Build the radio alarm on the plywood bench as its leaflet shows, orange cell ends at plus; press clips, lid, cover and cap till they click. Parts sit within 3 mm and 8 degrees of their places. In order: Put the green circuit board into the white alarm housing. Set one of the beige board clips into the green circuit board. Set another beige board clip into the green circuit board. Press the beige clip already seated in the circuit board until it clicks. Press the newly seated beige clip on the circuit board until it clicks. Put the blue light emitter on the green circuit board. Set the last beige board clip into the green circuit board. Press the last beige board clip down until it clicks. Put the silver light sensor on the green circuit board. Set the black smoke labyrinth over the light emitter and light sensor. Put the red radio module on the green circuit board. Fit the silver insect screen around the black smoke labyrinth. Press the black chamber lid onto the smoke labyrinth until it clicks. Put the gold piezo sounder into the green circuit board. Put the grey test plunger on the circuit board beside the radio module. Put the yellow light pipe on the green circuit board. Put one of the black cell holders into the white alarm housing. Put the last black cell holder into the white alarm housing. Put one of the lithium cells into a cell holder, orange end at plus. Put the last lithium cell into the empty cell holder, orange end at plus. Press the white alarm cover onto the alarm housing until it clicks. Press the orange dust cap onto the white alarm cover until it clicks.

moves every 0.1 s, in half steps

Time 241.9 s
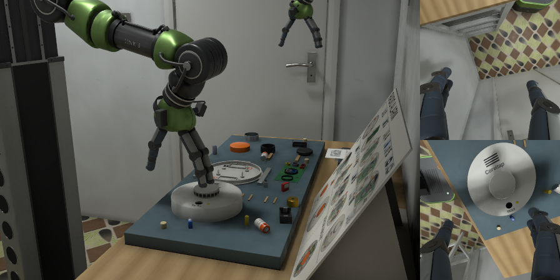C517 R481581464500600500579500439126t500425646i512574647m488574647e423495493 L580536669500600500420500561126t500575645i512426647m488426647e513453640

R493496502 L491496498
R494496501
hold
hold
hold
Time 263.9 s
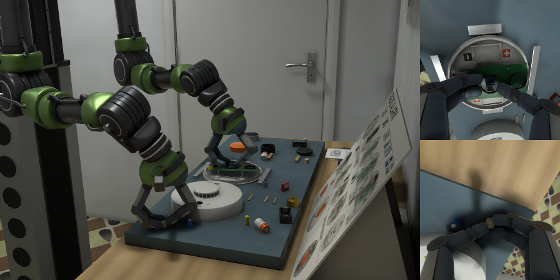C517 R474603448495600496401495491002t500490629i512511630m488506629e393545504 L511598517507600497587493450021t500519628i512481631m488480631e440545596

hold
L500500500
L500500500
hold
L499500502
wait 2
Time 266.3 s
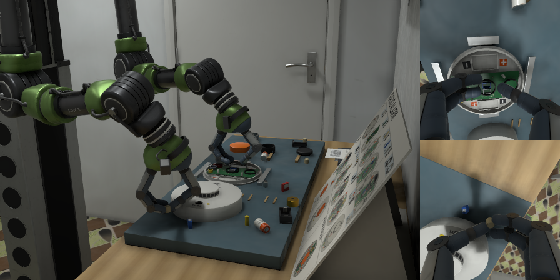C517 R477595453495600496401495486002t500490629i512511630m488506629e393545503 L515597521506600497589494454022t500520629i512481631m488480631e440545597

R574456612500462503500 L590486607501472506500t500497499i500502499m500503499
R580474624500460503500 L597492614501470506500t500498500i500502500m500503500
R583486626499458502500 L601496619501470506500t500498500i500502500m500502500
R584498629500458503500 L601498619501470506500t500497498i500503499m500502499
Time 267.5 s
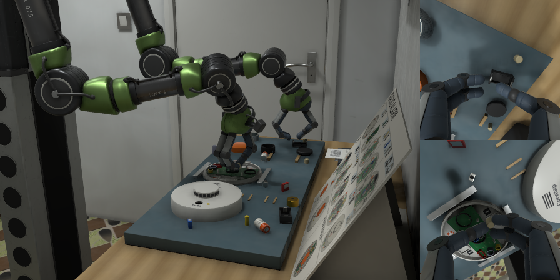C517 R513595505495599490428490431002t500490629i512511630m488506629e418543500 L559598571496600497600504497017t500518630i512484630m488483631e461542597

R515510526501492498500 L565514580500478503500
R503504510501496498500 L540510550
L520504527
hold
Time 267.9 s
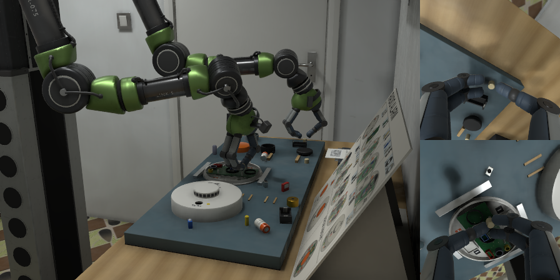C517 R516597510495599490432490427002t500490629i512511630m488506629e420543500 L569600583494600496599506508017t500518630i512484630m488483631e469539598

hold
hold
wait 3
R498498499 L497498498
L496498495
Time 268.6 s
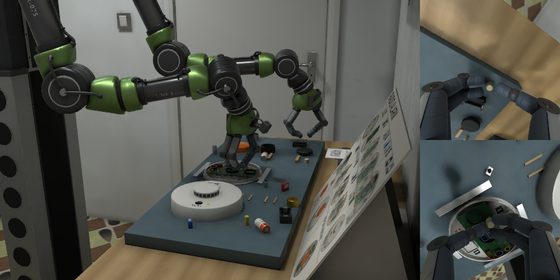C517 R516597509495599490432490427002t500490629i512511630m488506629e420543500 L569600584495600497599505509017t500518630i512484630m488483631e469539598

hold
hold
hold
hold
R497506498 L500504497
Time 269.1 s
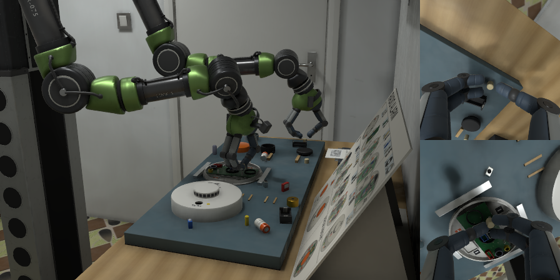C517 R516597509495599490432490427002t500490629i512511630m488506629e420543500 L569600584495600497599505509017t500518630i512484630m488483631e469539598

R497510498 L501510496
R497510498 L501516496
L500518497
L498514499
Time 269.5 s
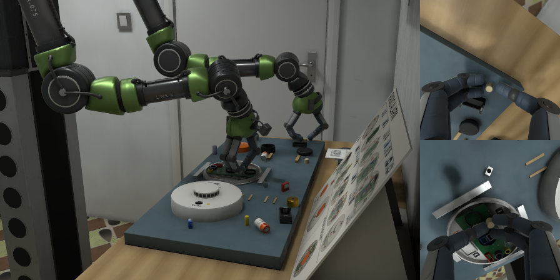C517 R516599509495599490432490427002t500490629i512511630m488506629e420543500 L570603583495600497599506509017t500518630i512484630m488483631e470539598

hold
hold
Lt500496500i500504500m500504500
R497500500 Lt500495500i500505500m500505500
Lt500495500m500505500
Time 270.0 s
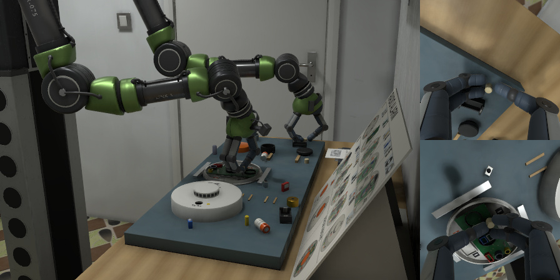C517 R516599509495599490432490427002t500490629i512511630m488506629e420543500 L570603583495600497599505509011t500515629i512486630m488486631e470539598

Lt500495500i500505500m500505500
Lt500495500i500505500m500505500
Lt500501500i500505500m500500499
Li500505500m500500499
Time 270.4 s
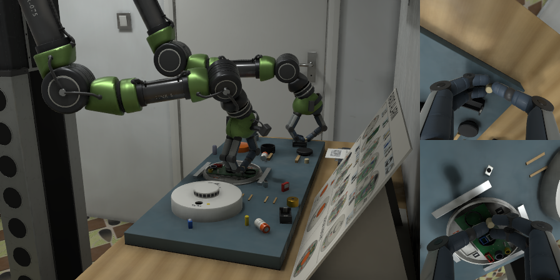C517 R516599509495599490432490427002t500490629i512511630m488506629e420543500 L570603583495600497599505509004t500511630i512492630m488489632e470539598

Rt500503498i500496498 Lt500499500i500500499m500503499
Lt500496499i500500499m500504499
Lt500494498i500500499m500505498
hold
